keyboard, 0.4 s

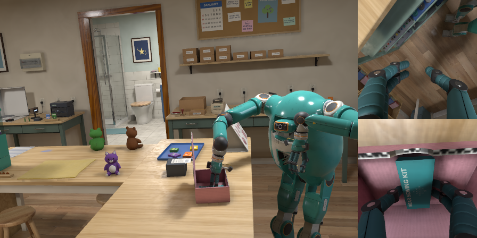R 111 709 1618, -24 97 1, -4 0 -100, 54, tips 0 -37 146, 12 35 147, -12 35 146. L 503 596 1487, -11 99 -8, 81 13 57, 32, tips 0 25 146, 12 -24 147, -12 -25 147. Base. Camera 732, -2 21 98, 100 8 0

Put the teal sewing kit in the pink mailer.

R> z11 thumb 0 -8 0 index 0 8 0 middle 0 8 0 L> x1
